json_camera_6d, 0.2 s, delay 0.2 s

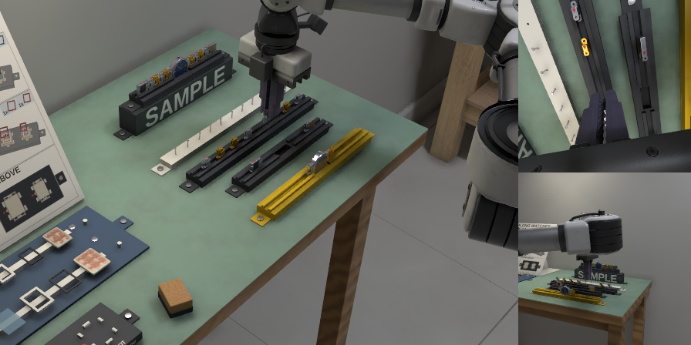R 19 -107 1424, -6 77 64, 78 44 -45, 5. Camera 1688, 7 -78 -63
{"arm": {"position": [0.019, -0.107, 1.424], "rotation": [0.623, -0.469, 0.626, 0.779, 0.436, -0.450], "gripper": 0.005}}

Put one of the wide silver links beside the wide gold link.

{"arm": {"position": [0.087, -0.092, 1.399], "rotation": [0.623, -0.469, 0.626, 0.780, 0.434, -0.450], "gripper": 0.000}}
